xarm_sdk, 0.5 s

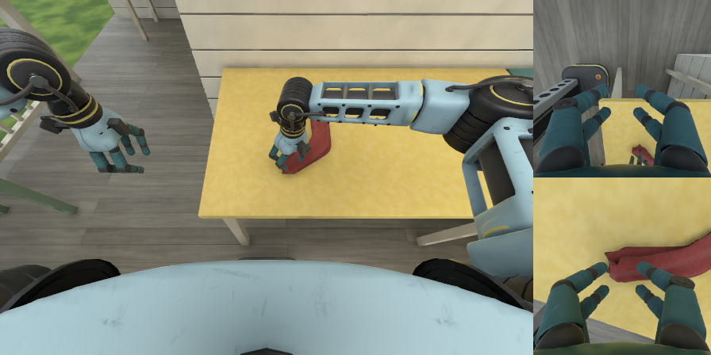R 441 -68 854, 3 -4 -100, 54 -84 6, 37, tips 19 -27 130, 19 27 131, -19 27 131, -19 -27 131. L 362 308 970, 0 0 -100, 100 0 0, 32, tips 18 25 131, 19 -24 131, -19 -24 131, -19 24 131. Base. Head 0 62. Camera 118 1 1343, 47 0 -88, 0 -100 0
right.set_servo_cartesian([441.2, -67.7, 853.8, 176.8, -0.2, 33.1])
right.set_gripper_position(285)
right.move_thumb(18.5, -26.7, 130.5)
right.move_index(18.6, 26.9, 130.9)
right.move_middle(-18.6, 27.4, 131.0)
right.move_ring(-18.6, -27.0, 130.5)
left.set_servo_cartesian([362.1, 308.2, 970.5, 179.8, 0.1, 90.1])
left.set_gripper_position(247)
left.move_thumb(18.5, 24.5, 131.3)
left.move_index(18.6, -24.1, 131.4)
left.move_middle(-18.6, -24.2, 131.3)
left.move_ring(-18.6, 24.4, 131.0)
base.move(0.0, 0.0, 0.0)
head.move(-0.1, 62.0)

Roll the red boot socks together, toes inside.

right.set_servo_cartesian([445.7, -70.4, 842.2, 178.2, -0.1, 33.0])
right.set_gripper_position(209)
right.move_thumb(18.5, -21.8, 130.5)
right.move_index(18.6, 20.4, 130.4)
right.move_middle(-18.6, 20.3, 130.5)
right.move_ring(-18.6, -21.3, 130.0)
left.set_servo_cartesian([362.1, 308.2, 970.4, 179.8, 0.0, 90.1])
left.set_gripper_position(249)
left.move_thumb(18.5, 23.9, 131.5)
left.move_index(18.6, -24.5, 131.5)
left.move_middle(-18.6, -24.5, 131.4)
left.move_ring(-18.6, 24.2, 131.7)
base.move(0.1, -0.1, 0.0)
